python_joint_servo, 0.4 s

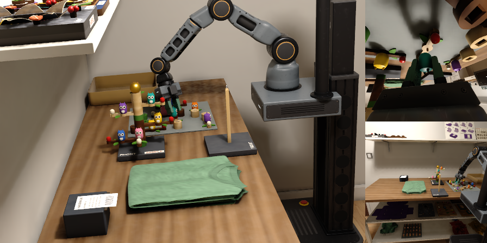R joints -2 46 90 25 58 -136, 530 83 888, -21 35 -91, -85 -53 -1, 26. Torso joints 524. Base. Camera 525 2159 1594, -1 -94 -34, -100 4 -8
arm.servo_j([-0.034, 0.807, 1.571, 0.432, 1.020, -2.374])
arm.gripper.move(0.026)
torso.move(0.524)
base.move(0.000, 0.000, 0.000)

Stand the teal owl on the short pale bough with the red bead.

arm.servo_j([-0.041, 0.801, 1.584, 0.426, 1.020, -2.392])
arm.gripper.move(0.018)
